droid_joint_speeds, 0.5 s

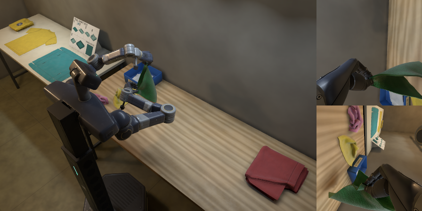R joints 12 79 -90 111 22 -65 3, 468 109 1033, 83 -4 -56, 4 100 -1, 0, tips 14 37 125, 21 51 126, 3 50 127, -13 47 122, -28 49 109. L joints 23 100 -64 81 59 -90 1, 605 112 1183, 31 45 -84, -78 62 5, 0, tips 14 -42 125, 20 -52 126, 4 -52 125, -12 -47 122, -28 -49 109. Torso joints 574. Base. Camera -456 -1073 2305, 50 52 -69, 68 -73 -6

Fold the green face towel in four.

[0.07, 0.07, 0.09, 0.13, 0.32, 0.00, -0.04, 1.00, 0.000, 0.000, 0.000, 0.000, 0.000, 0.000, 0.000, 0.000, 0.000, 0.000, 0.000, 0.000, 0.000, 0.000, 0.000, 0.18, -0.14, 0.19, 0.00, 0.30, 0.12, -0.19, 0.99, 0.000, 0.000, 0.000, 0.000, 0.000, 0.000, 0.000, 0.000, 0.000, 0.000, 0.000, 0.000, 0.000, 0.000, 0.000, -0.001, 0.000, 0.000, 0.000]
